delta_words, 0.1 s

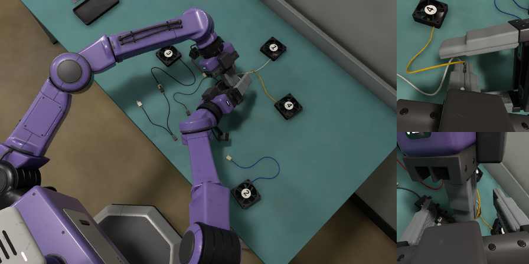R 92 862 434, 51 33 80, 67 -74 -12, 91. L 101 868 427, 53 66 -54, -72 1 -70, 4. Camera 921, -1 95 32, 100 1 0

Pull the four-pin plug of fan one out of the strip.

R right 1 up 2 away 2 tipnear 2 open 3 L left 5 down 1 away 9 tipaway 0 close 4
